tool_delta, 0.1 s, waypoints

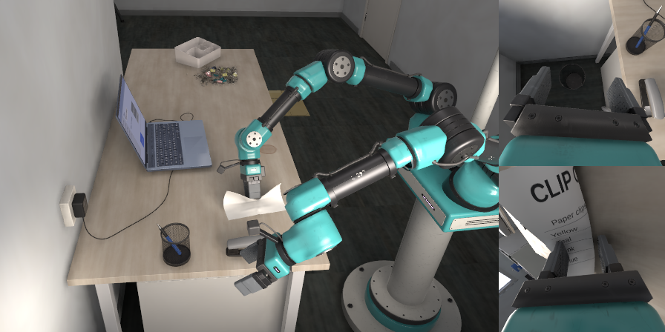R 52 931 1160, 12 85 -51, -21 53 82, 50. L 26 755 664, -77 64 0, 10 12 99, 94. Camera 965, 3 57 82, 100 -4 0

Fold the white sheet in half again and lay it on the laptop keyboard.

R500505489484500500509 L500500500499500501500
